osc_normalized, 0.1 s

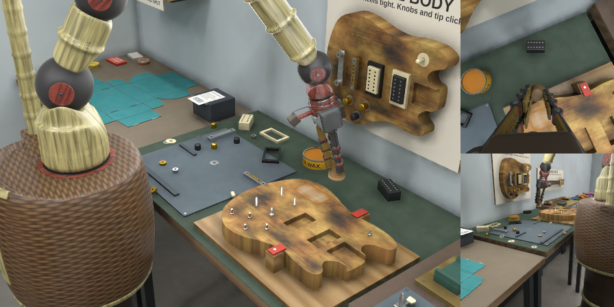R 653 -198 949, 26 -5 -96, -20 -98 0, 26. Base. Camera -166 -1270 1695, 38 79 -47, 90 -44 -2

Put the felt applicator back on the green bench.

[0.112, 0.078, -0.074, -0.013, 0.003, 0.014, 1.00, 0.000, 0.000, 0.000]
